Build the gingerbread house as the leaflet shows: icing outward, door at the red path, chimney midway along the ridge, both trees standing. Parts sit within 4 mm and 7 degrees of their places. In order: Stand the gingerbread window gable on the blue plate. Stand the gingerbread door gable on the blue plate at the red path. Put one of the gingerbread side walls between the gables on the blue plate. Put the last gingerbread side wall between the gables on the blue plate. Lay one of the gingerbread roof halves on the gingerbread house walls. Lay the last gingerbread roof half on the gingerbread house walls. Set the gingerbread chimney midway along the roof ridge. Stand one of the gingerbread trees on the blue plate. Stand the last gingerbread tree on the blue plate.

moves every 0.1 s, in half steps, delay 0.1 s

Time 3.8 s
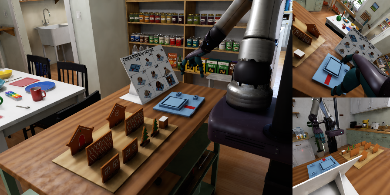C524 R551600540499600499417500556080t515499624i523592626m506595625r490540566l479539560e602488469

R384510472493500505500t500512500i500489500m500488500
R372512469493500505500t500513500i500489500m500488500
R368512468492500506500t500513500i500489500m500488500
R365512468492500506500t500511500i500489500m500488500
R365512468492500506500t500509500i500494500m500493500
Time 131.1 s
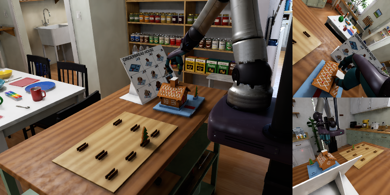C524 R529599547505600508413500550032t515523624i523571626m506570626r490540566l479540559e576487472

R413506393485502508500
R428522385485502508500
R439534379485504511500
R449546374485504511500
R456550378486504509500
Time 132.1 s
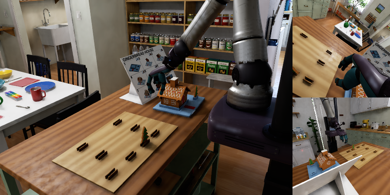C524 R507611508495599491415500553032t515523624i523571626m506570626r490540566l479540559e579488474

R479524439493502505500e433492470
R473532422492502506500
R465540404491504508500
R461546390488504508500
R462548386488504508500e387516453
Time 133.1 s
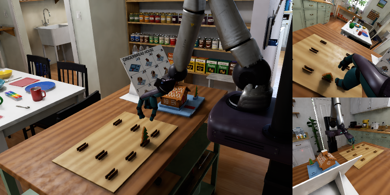C524 R494625474486597479417500555032t515523624i523571626m506570626r490540566l479540559e545491459

Re487504491
hold
R503500500
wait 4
R504498501
hold
hold
hold
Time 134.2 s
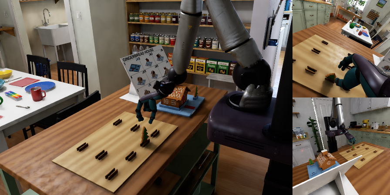C524 R494626473486597479417500556032t515523624i523571626m506570626r490540566l479540559e543492458

R501518496t500503500i500496500m500497500e471516496
R499538492t500506500i500494500m500494500e441534491
R494562486t500506500i500494500e407554482
R491572484t500505500i500493500m500494500e395568471
R492566485499500501500t500504500i500494500m500494500e405568469
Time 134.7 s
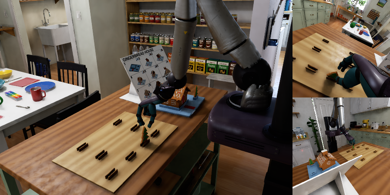C524 R493634471486597478417500556019t515529625i523563626m506563626r490540566l479540559e532498456

R496552489t500504500i500493500m500494500e426556472
R501530493t500505500i500493500m500494500
Rt500505500i500493500m500494500
R501504499t500505500i500493500m500494500
Rt500502500i500496499m500497499
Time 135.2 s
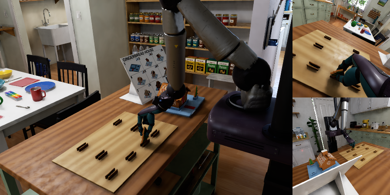C524 R492640470485596478417500555004t515535625i524554627m506555626r490540566l479540559e522505452

Rt500505498i499496498m500498498
R503502500t501511496i499496498m500497497r500500497l500500498
Rt502515495i499497498m500497498
Ri499497498r500500497l501500497
Rt501513496i499496498r500500497
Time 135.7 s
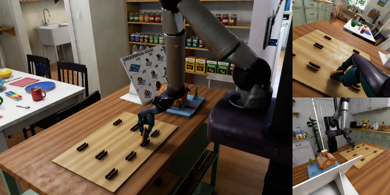C524 R492640470485596478417500556002t515535625i523551626m506553624r490540562l479540557e522506452

Ri499496498l501501498
Ri499496498r500498499l500501498
Rt502513496i500498499r500498499
hold
Rr500499498
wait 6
R503484500
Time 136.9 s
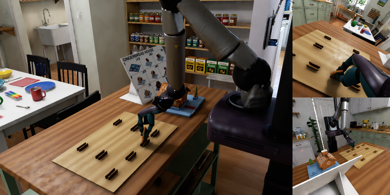C524 R492640470485596478417500556002t515535625i524551626m506553625r490538559l479541554e522506452

R501464501501498499500
R503442508
R505426518
R511418539501500499500
R512418562504498498500
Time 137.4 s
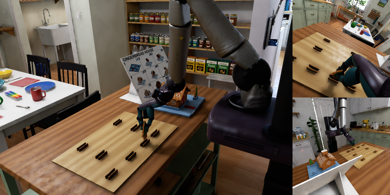C524 R492630472486597479416500555003t515535624i524551626m506554625r490538559l479541554e533496451

R517426590e599450539
R522434611504498498500
R525442626504500498500
R528446634505500497500
R528448637
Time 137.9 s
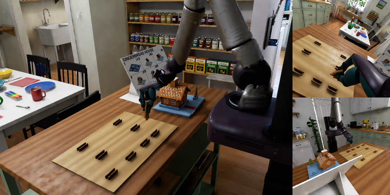C524 R496617493487597481416500554002t515535624i524551626m506554625r490538559l479541554e550489459

R529448636505498497500
R529448636
R529450636505498497500
R529450636
R529452636504500496500
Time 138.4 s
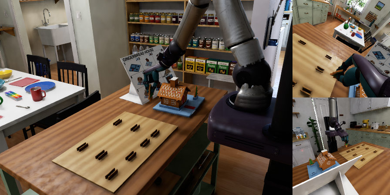C524 R501607520489598484415499553002t515535624i524551626m506554625r490538559l479541554e555489466

R531454634504500496500
R535458632505498497500
R545468628505498497500
R554480626e491536559
R568496619504500498500e494540567
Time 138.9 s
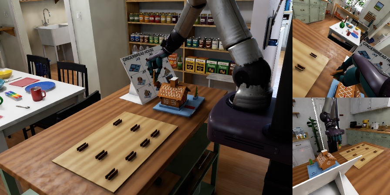C524 R508600546492599487415500553002t515535624i524551626m506554625r490538559l479541554e553494475

R578510614504500498500
R586520611505498497500
R590526609
R593528609505498497500
R591530608
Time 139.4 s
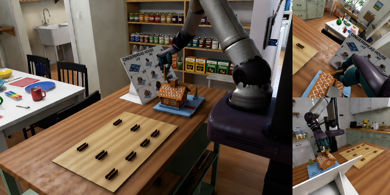C524 R525604569494599489415501552002t515535624i524551626m506554625r490538559l479541554e555504490

R590534604507500498500
R584540598e529574576
R573554583505500497500
R559570566504498498500
R539588543504498498500
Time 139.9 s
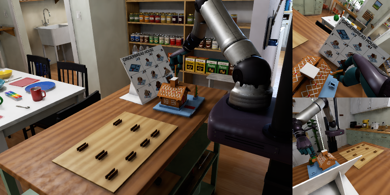C524 R541613588496600492414501551002t515535624i524551626m506554625r490538559l479541554e561518505

R524596524
R512592511504500498500
R506578502
R501556499
R500536497503500500500
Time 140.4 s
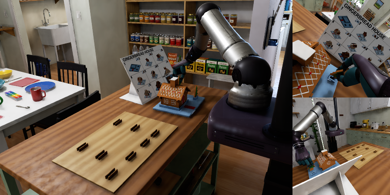C524 R544630591496600493414500551002t515535624i524551626m506554625r490538559l479541554e564528512

hold
hold
hold
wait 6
R498498496500504500500
R498498496497508500500
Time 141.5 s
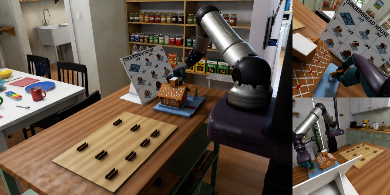C524 R544633591496600494414500551002t515535624i524551626m506554625r490538559l479541554e564530512

R500500497497514500500
R500500500497518500500
R499500499499516501500
R499500499499512501500
hold
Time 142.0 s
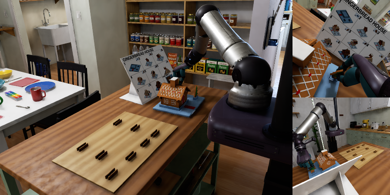C524 R543633592495600493419501559002t515535624i524551626m506554625r490538559l479541554e563529512

R500498497500504500500
hold
hold
hold
R500500497
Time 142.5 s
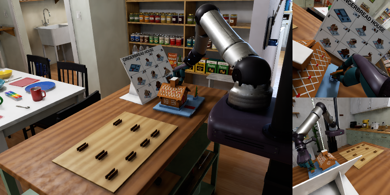C524 R543633591495600493421501561002t515535624i524551626m506554625r490538559l479541554e563528511

R500502497
hold
R501502499
R503504497
R501508496e493508502
R498508493
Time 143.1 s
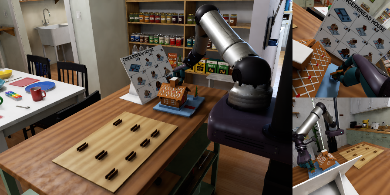C524 R543634592495600493421501561002t515535624i524551626m506554625r490538559l479541554e563529512

R497506492499500501500
R500504497493500505500
R504504504488500508500
R508504509482500511500
R509506511479500511500
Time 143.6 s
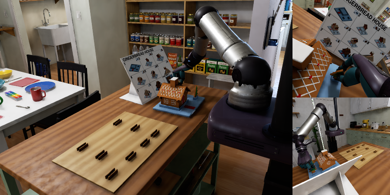C524 R543635591493599489421501561002t515535624i524551626m506554625r490538559l479541554e563533514

hold
hold
R501498499497500503500
hold
hold
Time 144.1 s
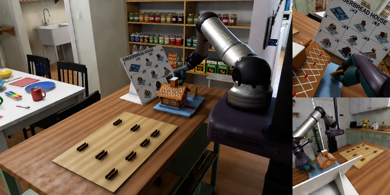C524 R544636592488597481420502561002t515535624i524551626m506554625r490538559l479541554e565537516

hold
R501502499499500501500
R503506500496500502500
R504510501495500503500
R504512501493500505500
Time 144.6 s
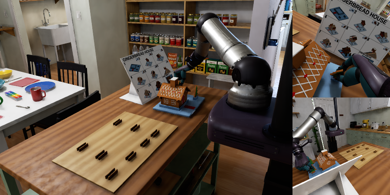C524 R544637593487597479420502560002t515535624i524551626m506554625r490538559l479541554e566539517

R503512500
R503508500495500503500
hold
hold
hold
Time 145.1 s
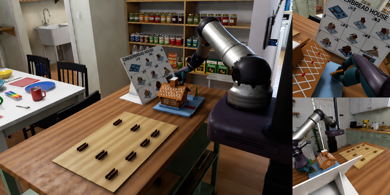C524 R544639593485596476420503560002t515535624i524551626m506554625r490538559l479541554e567542518

hold
Rt502509497i499497499m500497499
Rt501503499i500499500m500499500
Rt500499500i500501500m500501500
Rt500497500i500504501m500503500
Rt500495500i500508502m500505500
Rt500495500i500513500m500506500r500500502l500500502
Rt500498500i500511500r500501505
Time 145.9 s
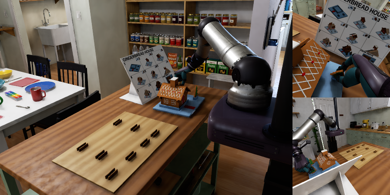C524 R544639593485596476420503560012t514531624i524556627m507558625r490538559l479541554e567542518

Rt500502500i500504498
Ri500500499l500500502
hold
Rr500501501
Ri500499500r500501502l501499502
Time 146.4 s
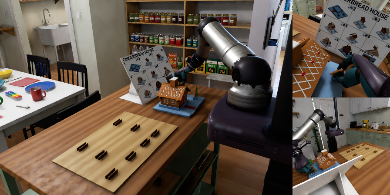C524 R544639593485596476420503560015t514531624i524562626m506561625r490539564l478541557e567542518

hold
Rl500499501
Rl500499501
hold
hold
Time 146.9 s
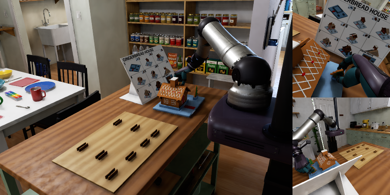C524 R544639593485596476420503560015t514531624i524561626m506561625r491540566l479539560e567542518

hold
hold
hold
R503478503t501495500i500506500m500506500
R506458505t501483500i500518500m500518500
R510432506t500472500i500526500m500528500
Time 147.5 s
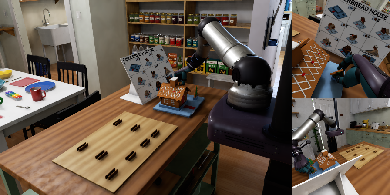C524 R545637594485596476420503560028t515525625i524568626m507569625r491540566l479539560e568541518

R514416502t500465499i500534499m500531501
R515400492t500472498i500528498m500527500
R516388479i500516498e495424466
R516384461e492410455
R515384447e491404447
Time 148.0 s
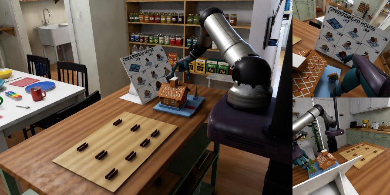C524 R547618592485596476420503561096t515488623i524606624m507605626r491540566l479539560e568528513

R514394443500500500500e492410445
R512410447
R510432458
R507454468
R504472480
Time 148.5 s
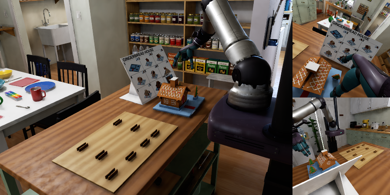C524 R550601583485596477421502561096t515488623i524606624m507606626r491540566l479539560e567514503

hold
hold
hold
hold
hold
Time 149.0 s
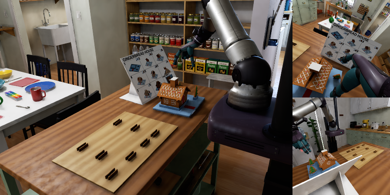C524 R550600582485596476420503561096t515488623i524606624m507606626r491540566l479539560e567512502

hold
hold
hold
hold
hold
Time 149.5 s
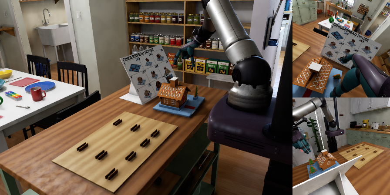C524 R550600582485596476420503561096t515488623i524606624m507606626r491540566l479539560e567512502

hold
hold
hold
hold
hold
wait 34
done
